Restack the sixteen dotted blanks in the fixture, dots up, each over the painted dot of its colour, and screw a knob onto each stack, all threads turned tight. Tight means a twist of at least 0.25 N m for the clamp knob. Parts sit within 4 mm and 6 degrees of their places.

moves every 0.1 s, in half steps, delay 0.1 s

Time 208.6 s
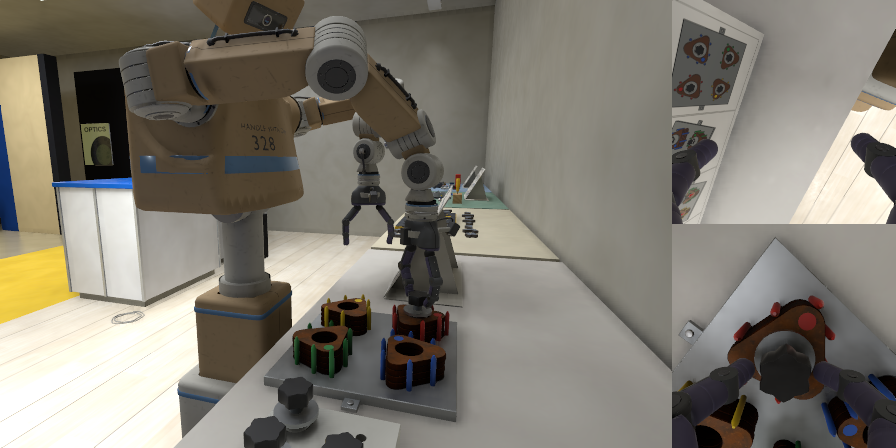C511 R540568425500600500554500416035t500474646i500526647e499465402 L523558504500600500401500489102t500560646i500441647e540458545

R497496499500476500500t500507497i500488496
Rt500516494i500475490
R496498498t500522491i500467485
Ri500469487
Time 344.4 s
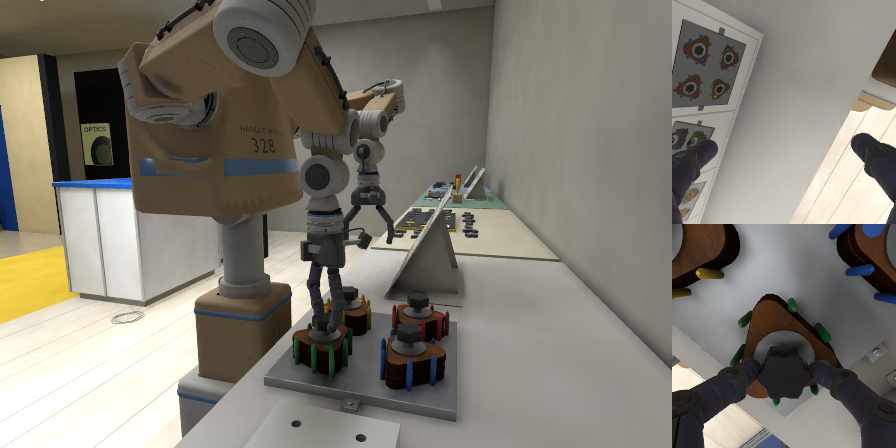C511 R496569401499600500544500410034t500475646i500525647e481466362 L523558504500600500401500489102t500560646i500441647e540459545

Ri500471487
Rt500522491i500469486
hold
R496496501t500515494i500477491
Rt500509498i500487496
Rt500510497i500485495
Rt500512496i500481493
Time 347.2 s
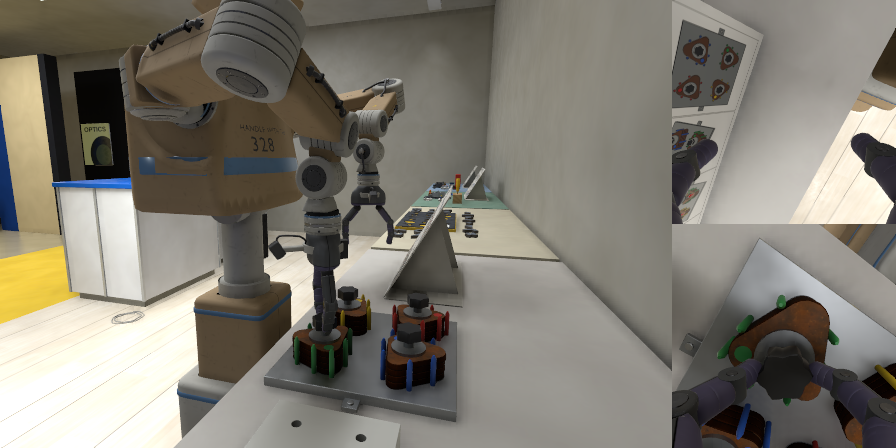C511 R495570401500600500489500599032t500476645i500524646e478474358 L523558503500600500401500489102t500560646i500441647e540458545

R500496500500558500500
R500496500500558500500
R500496500500558500500
R500496500500558500500
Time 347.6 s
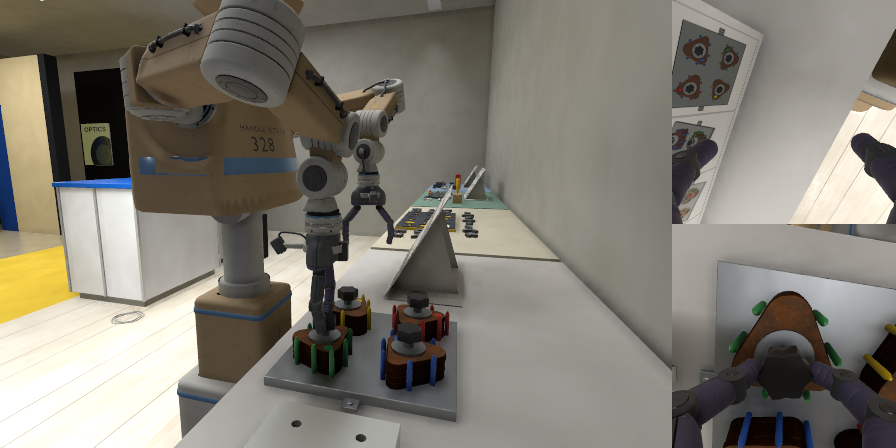C511 R495570401500600500530500595032t500476645i500524646e478476358 L523558503500600500401500489102t500560646i500441647e540459545

R500496500500560500500e499500498
R500496500499558498500
R500496500499558498500
R500496500500560500500
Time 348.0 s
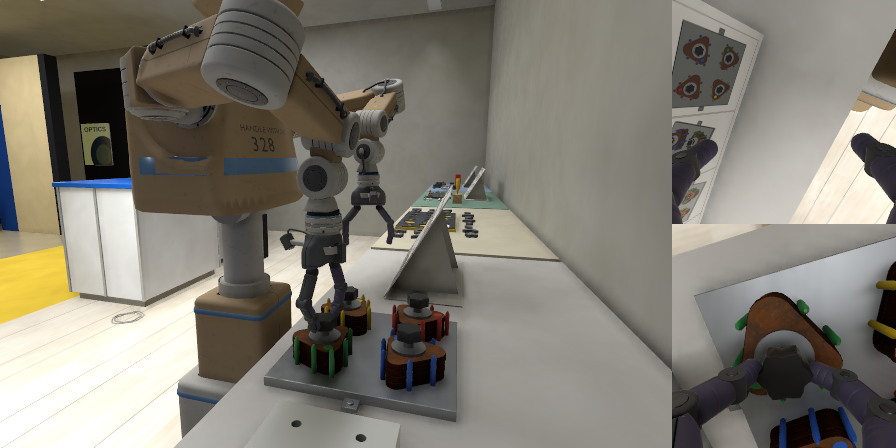C511 R495570401500600499566501575032t500476645i500524646e478476358 L523558503500600500401500489102t500560646i500441647e540459545

R500498500500558500500
R498496501500544500500
R498496501500530500500
R498498501500492500500
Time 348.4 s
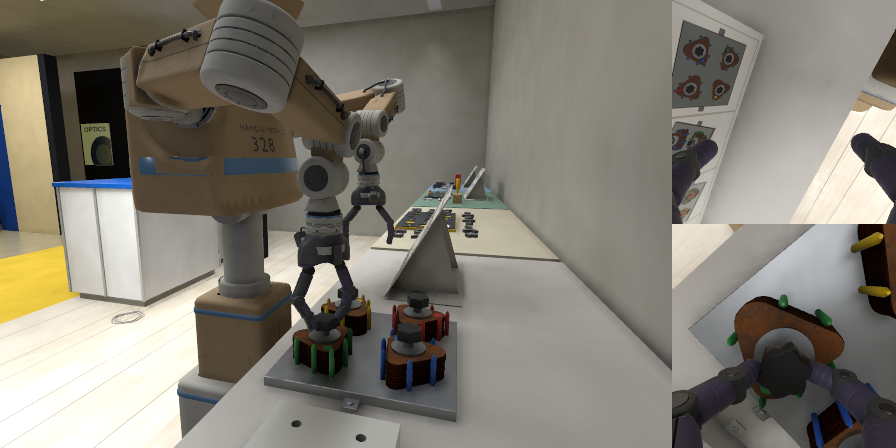C511 R496570401499600500586501551031t500476645i500524646e477477358 L523558503500600500401500489102t500560646i500441647e540458545

hold
hold
hold
hold
R498498501500512500500e506488506
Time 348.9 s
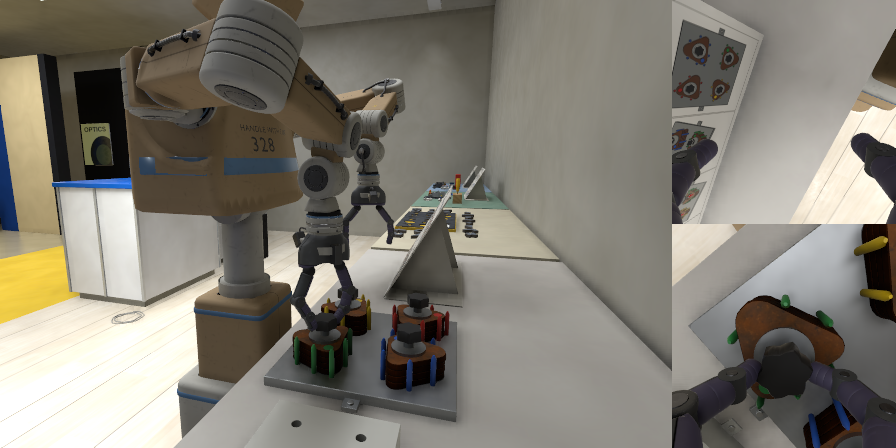C511 R496570401500600500582501557031t500476645i500524646e477477358 L523558503500600500401500489102t500560646i500441647e540458545

R497498502500520500500
R498496501500516500500e506486506
hold
hold
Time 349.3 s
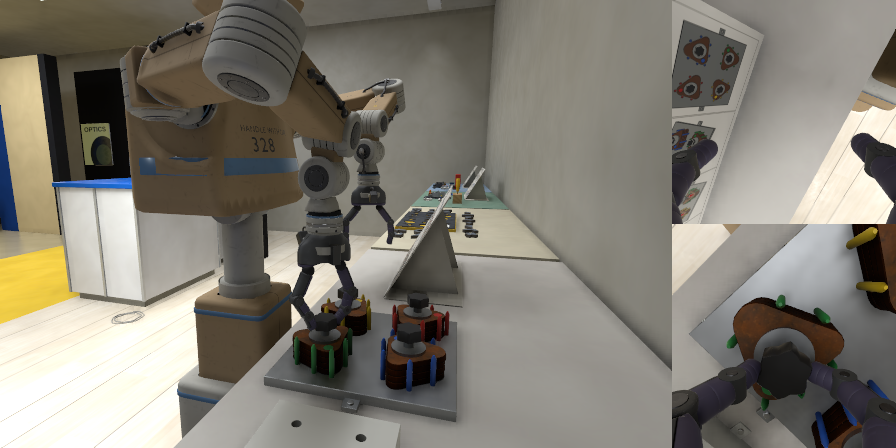C511 R496570401499600500587501550031t500476645i500524646e478474358 L523558503500600500401500489102t500560646i500441647e540458545

hold
Rt500511496i500484495
Rt500499500i500499500
Rt500498500i500502500
Rt500496500i500504500
Rt500494500i500506500
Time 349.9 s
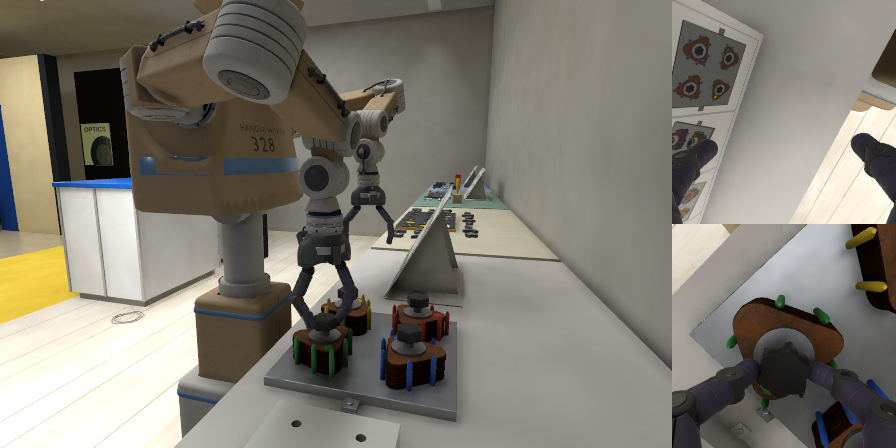C511 R496570401499600500587501549036t500473646i500526646e478474358 L523558503500600500401500489102t500560646i500441647e540458545

Rt500494500i500507500
Ri500505500
hold
R497482502
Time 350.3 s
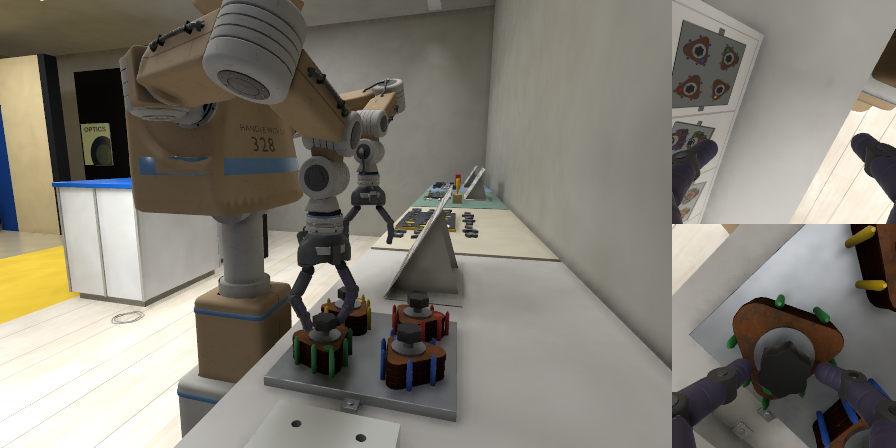C511 R496570401499600500587501549048t500467646i500532646e478474358 L523558503500600500401500489102t500560646i500441647e540458545

R497458502i500500501
R497436495t500487501i500513501e490450495
R494422483t500479500i500520500e476434485
R490416473500500500500t500482500e463424484
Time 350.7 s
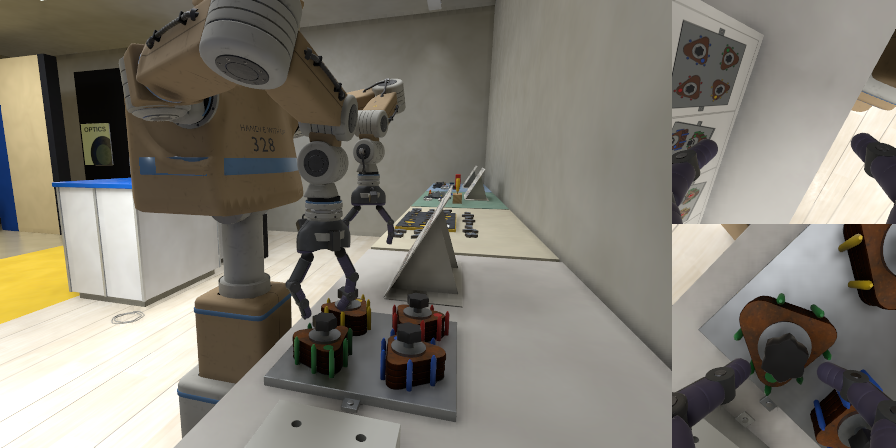C511 R495560400500600500587500549060t500461646i500538647e475465356 L523558503500600500401500489102t500560646i500441647e540458545

R488414467e452424481
R487420465t500497500e450430485
R490436473i500502500e457448490
R494460483e474472493
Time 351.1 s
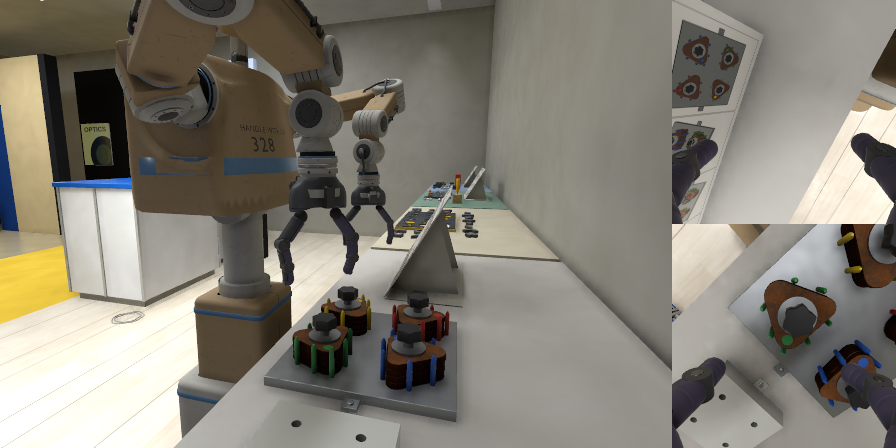C511 R493543393500600500587500549088t500447646i500552646e465451353 L522558503500600500401500489102t500560646i500441647e540458545

R496482493e492492498
Re501496502
hold
hold
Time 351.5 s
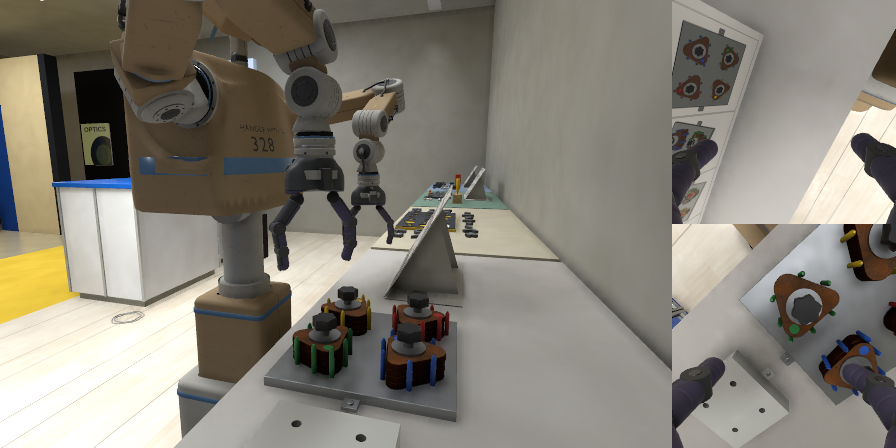C511 R493540391500600500587500549089t500447646i500553646e463449353 L523558503500600500401500489102t500560646i500441647e540459545

hold
R498496501
hold
hold
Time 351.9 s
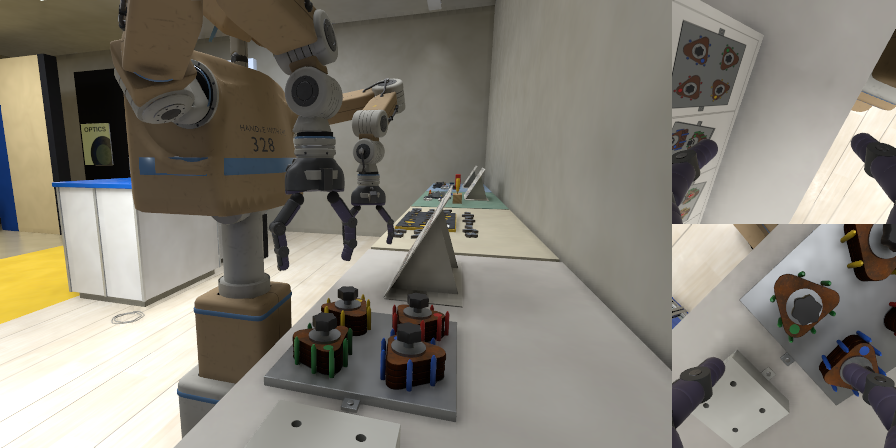C511 R493540391500600500587500549089t500447646i500553646e463449353 L523558503500600500401500489102t500560646i500441647e540459545

hold
hold
hold
hold
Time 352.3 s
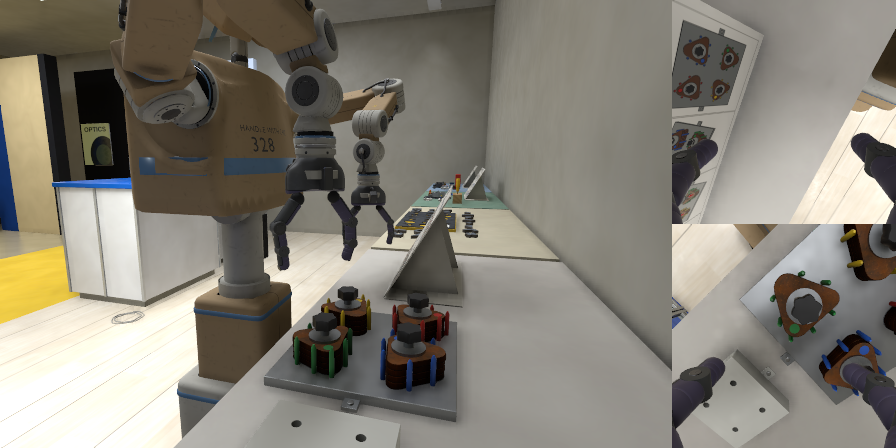C511 R493540391500600500587500549089t500447646i500553646e463449353 L523558503500600500401500489102t500560646i500441647e540459545

done
